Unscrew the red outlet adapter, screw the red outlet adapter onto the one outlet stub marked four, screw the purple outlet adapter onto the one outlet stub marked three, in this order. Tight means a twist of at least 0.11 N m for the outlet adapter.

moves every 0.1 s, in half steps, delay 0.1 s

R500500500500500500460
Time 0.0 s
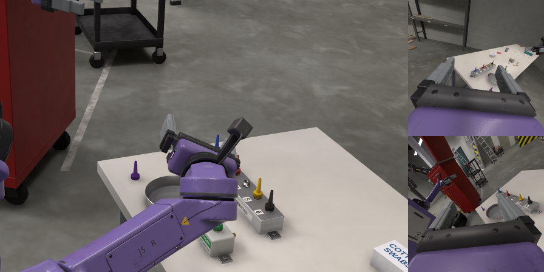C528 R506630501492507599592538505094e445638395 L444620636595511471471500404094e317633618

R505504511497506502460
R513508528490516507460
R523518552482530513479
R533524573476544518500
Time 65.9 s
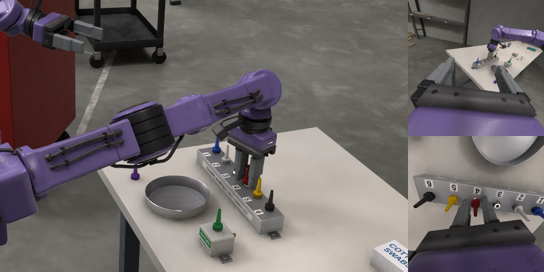C528 R538692568500600499422500563027e484632504 L445643636595511471471500404094e317655618

R500498497500362500500
R502500499500354500500
R502500499500352500500
R500500500500352500500
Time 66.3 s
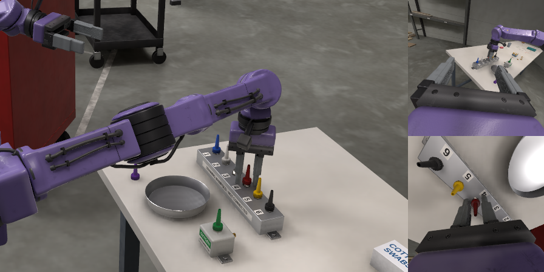C528 R538692568500600499401500489027e484632504 L444643636595511471471500404094e317655618

R500500500500352500500
R500500500500352500500
R500500500500352500500
R500500500498352501500
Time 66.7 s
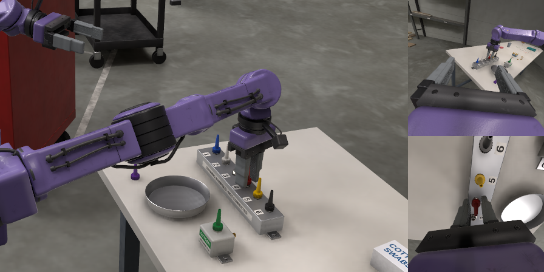C528 R538692568500600500445500417027e484632503 L444643636595511471471500404094e317655618

R500500500498352501500
R500500500500352500500
R500500500500352500500
R502500499500352500500
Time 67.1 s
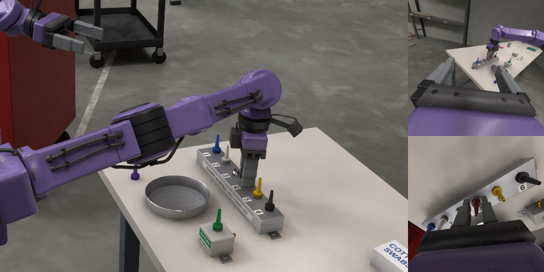C528 R537692568500600499528499404027e484632503 L444643636595511471471500404094e317655618

R502498499500352500500
R500500500500352503500
R500500500498352501500
R500500500498352501500
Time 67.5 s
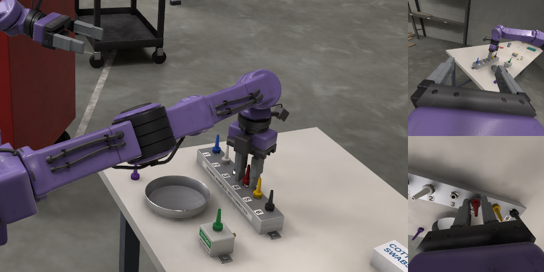C528 R538692568500600499592500460027e484633504 L444643636595511471471500404094e317655618

R500500500500352500500
R500500500501352502500
R500500500501352502500
R500500500498352501500
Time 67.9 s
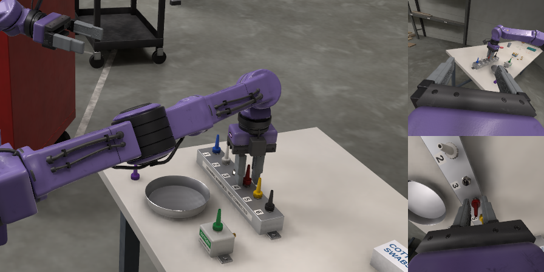C528 R538692568500600500590500544027e484633503 L444643636595511471471500404094e317655618

R499500498498352501500
R499500498498356501500
R499500498500374500500
R500500500500398500500
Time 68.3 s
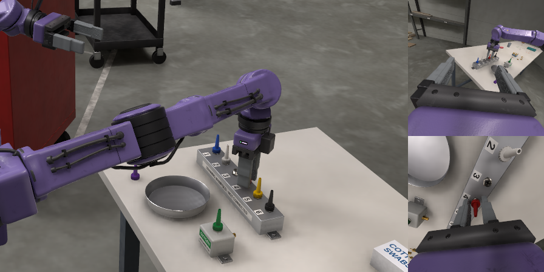C528 R538692568500600499525501597027e484633503 L444643636595511471471500404094e317655618

R500500500500432500500
R500500500500464500473
R500500500500508500500
R500500500500546500500
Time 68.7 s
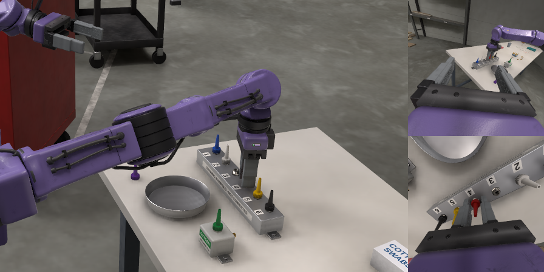C528 R538692568501600500487501599019e485632503 L444643636595511471471500404094e317655618

R500500500500590500500
R500500500500622500500
R500500500500642500500
R500500500502648499500
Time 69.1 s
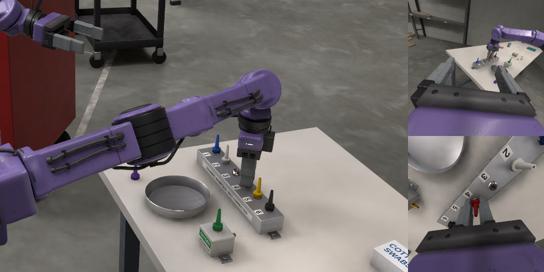C528 R538692568500600499539501592019e484633503 L444643636595511471471500404094e317655618

R500500500502650499500
R500500500502650499500
R500500500500652500500e495498504
R500500500500652500500
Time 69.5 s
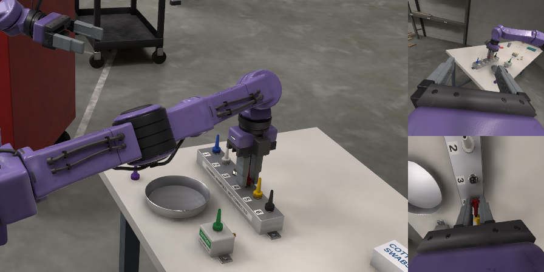C528 R538692568500600500596500529019e484633503 L445643636595511471471500404094e317655618

R500500500499652498500
R500500500499650498500
R500500500500650497500
R500500500500650497500
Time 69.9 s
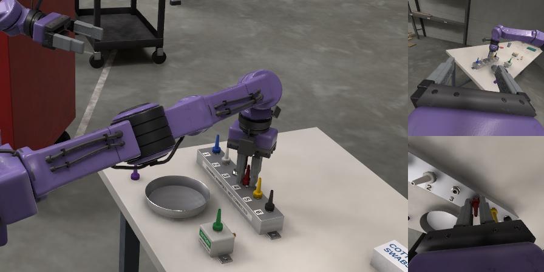C528 R538692568499600499583500444019e484633504 L444643636595511471471500404094e317656618

R500500500499650498500
R500500500500652500500
R500500500500652500500
R500500500499652498500
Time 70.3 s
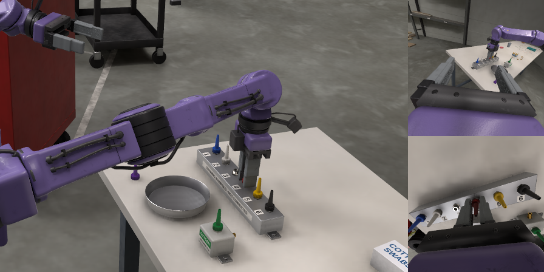C528 R538692568500600500509500400019e484632503 L444643636595511471471500404094e317656618

R500500500499650498500
R500500500499650498500
R500500500500650500500
R500500500500652500500
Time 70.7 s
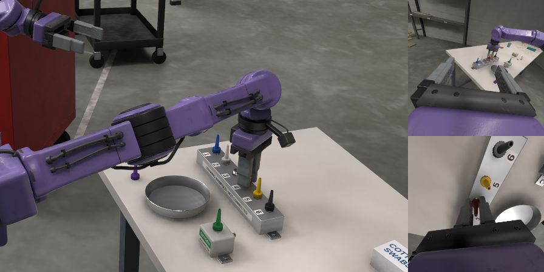C528 R538693568500600500428500430019e484633503 L444643636595511471471500404094e317656618

R500500500500652500500e495496504
R500500500500652500500
R500500500500650500500
R500500500500648500500
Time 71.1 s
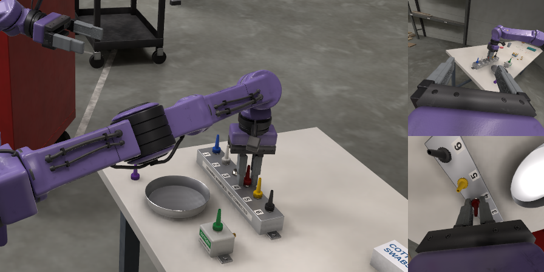C528 R538693568500600499401500512019e484632504 L444643636595510471471500404094e317656618

R500500500502628499500
R500500500502604499500
R500500500500564500500
R500500500500532500500
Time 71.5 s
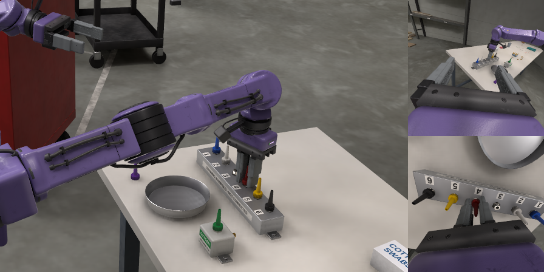C528 R538693568500600500433500575019e484632503 L444643636595511471471500404094e317656618

hold
hold
hold
hold
R500500500500476500510
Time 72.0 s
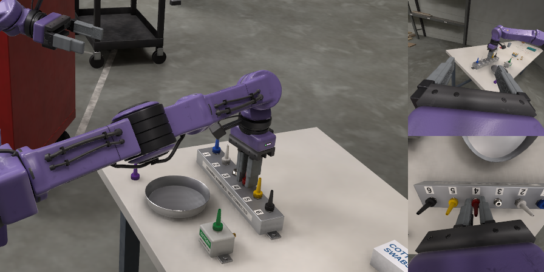C528 R538693568500600500440500580019e484632503 L445643636595511471471500404094e317656618

R500500500500448500508
R500500500500408500500
R500500500500378500500
R500500500500360500500
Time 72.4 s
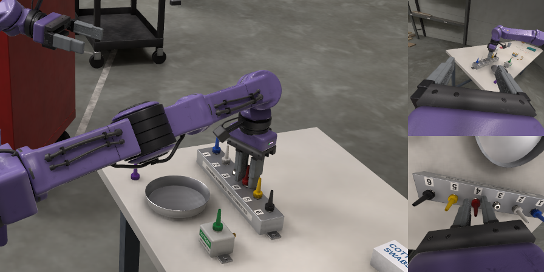C528 R538693568500600500416500555027e484632503 L444643636595511471471500404094e317656618

R500500500500352500500
R500500500500350500500
R500500500498350501500
R500498500498350501500
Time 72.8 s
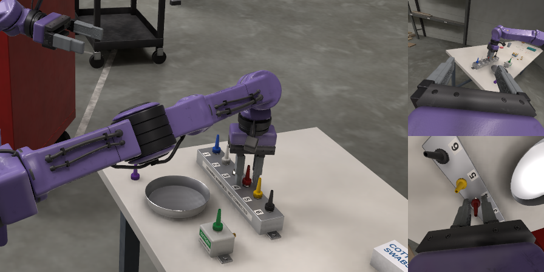C528 R538693568500600500404500472027e484632503 L444643636595511471471500404094e317656618

R500498500500350500500
R500500500500350500500
R502500499500350500500
R500500500500350500500
